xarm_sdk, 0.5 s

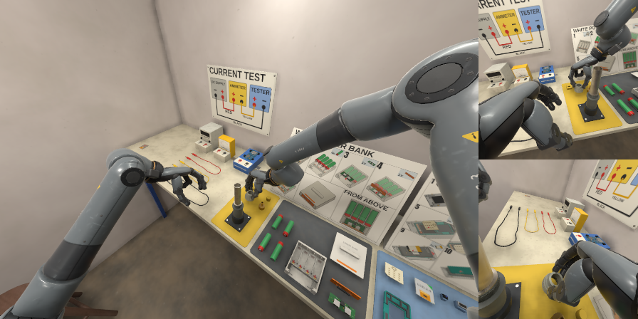R 582 -19 58, -11 29 -95, 93 38 1, 26, tips 17 21 123, 25 63 125, 6 63 125, -13 40 61. L 485 175 149, -20 -42 -89, -91 41 2, 60, tips 17 -8 124, 27 -85 125, 6 -85 125, -13 -40 66. Base. Head 3 38. Camera 137 5 573, 79 4 -62, 5 -100 0
right.set_servo_cartesian([581.8, -18.9, 58.2, 179.5, -18.1, 112.4])
right.set_gripper_position(227)
right.move_thumb(16.7, 21.0, 123.4)
right.move_index(25.0, 63.2, 124.6)
right.move_middle(5.6, 63.3, 124.6)
right.move_ring(-13.2, 40.2, 61.0)
left.set_servo_cartesian([484.5, 175.4, 148.9, 178.8, -27.7, -113.4])
left.set_gripper_position(528)
left.move_thumb(16.8, -8.5, 123.7)
left.move_index(27.0, -84.7, 124.6)
left.move_middle(5.6, -84.6, 124.6)
left.move_ring(-13.1, -40.2, 66.4)
base.move(0.0, 0.0, 0.0)
head.move(3.1, 37.9)

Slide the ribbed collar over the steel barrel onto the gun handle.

right.set_servo_cartesian([580.3, -17.9, 175.1, 179.6, -18.1, 112.4])
right.set_gripper_position(97)
right.move_thumb(17.7, 27.0, 122.4)
right.move_index(25.0, 60.1, 123.6)
right.move_middle(5.6, 61.3, 123.6)
right.move_ring(-13.2, 41.2, 59.0)
left.set_servo_cartesian([483.7, 175.6, 149.5, 178.8, -27.6, -113.4])
left.move_thumb(16.9, -8.3, 123.6)
left.move_index(27.1, -84.8, 124.6)
left.move_middle(5.6, -84.8, 124.6)
left.move_ring(-13.0, -39.9, 66.9)
